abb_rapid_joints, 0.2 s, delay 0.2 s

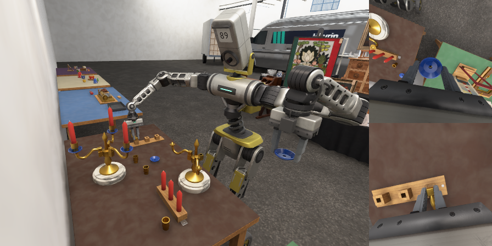R joints 86 70 -123 71 -58 55 84, 412 -464 811, 3 28 -96, 99 -12 0, 17. L joints 119 78 -96 94 98 -113 18, 379 449 1134, 0 0 -100, 0 100 0, 55. Torso joints 439. Base. Camera 917 641 1418, -59 -71 -38, -78 63 4
T_ROB_R: MoveAbsJ [85.9,69.8,-122.7,71.4,-58.2,55.4,83.9], vmax, fine, tool0;
T_ROB_R: g_MoveTo 17.5;
T_ROB_L: MoveAbsJ [119.3,78.3,-95.6,94.4,98.0,-112.5,17.6], vmax, fine, tool0;
T_ROB_L: g_MoveTo 55.0;
Set_torso [438.8];
Set_base [0.0,0.0,0.0];

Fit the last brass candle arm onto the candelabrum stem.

T_ROB_R: MoveAbsJ [90.6,72.3,-123.0,75.8,-63.4,57.8,88.7], vmax, fine, tool0;
T_ROB_R: g_MoveTo 0.5;
T_ROB_L: MoveAbsJ [114.6,73.6,-95.3,102.3,100.7,-106.5,27.3], vmax, fine, tool0;
T_ROB_L: g_MoveTo 49.2;
Set_base [0.0,-0.1,0.0];
